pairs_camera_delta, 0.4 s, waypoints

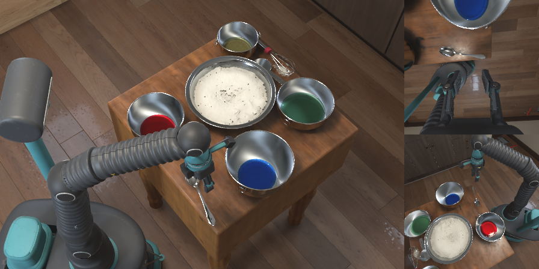R 2 123 1414, 9 48 87, 57 69 -44, 44. Camera 2252, -1 -53 -85

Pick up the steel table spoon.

position x=+0 y=+9 z=+29 rotation rx=+5.3 ry=-6.2 rz=-19.8
